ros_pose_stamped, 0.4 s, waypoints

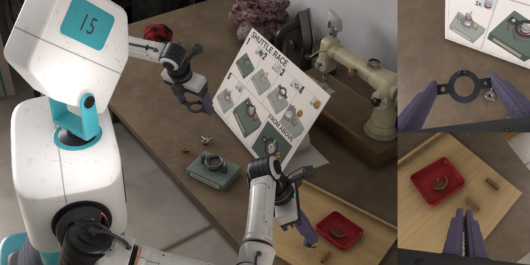R 594 -115 65, 49 -16 -85, -32 -95 0, 4. L 441 436 111, 32 28 -90, 65 -76 0, 96. Camera 71 -966 1189, 20 75 -63, 97 -26 0
right_pose: {position: {x: 0.5942, y: -0.1149, z: 0.0654}, orientation: {x: 0.950, y: -0.155, z: 0.267, w: 0.043}}
right_gripper: {position: 0.0043}
left_pose: {position: {x: 0.4413, y: 0.4359, z: 0.1111}, orientation: {x: -0.915, y: -0.340, z: -0.205, w: 0.075}}
left_gripper: {position: 0.0960}

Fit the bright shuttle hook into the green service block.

right_pose: {position: {x: 0.5793, y: -0.0748, z: 0.1076}, orientation: {x: 0.963, y: -0.018, z: 0.267, w: 0.004}}
right_gripper: {position: 0.0000}
left_pose: {position: {x: 0.4412, y: 0.4359, z: 0.1113}, orientation: {x: -0.915, y: -0.340, z: -0.205, w: 0.075}}
left_gripper: {position: 0.0861}
